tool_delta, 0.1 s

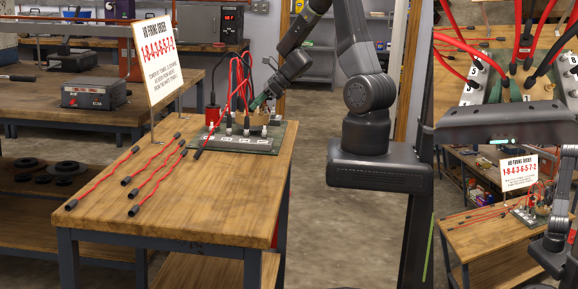R 138 449 1902, -70 72 3, 6 1 100, 16. Base. Camera 576, 0 30 95, 100 -2 0

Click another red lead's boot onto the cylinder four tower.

R491500508500499500484 B500500500
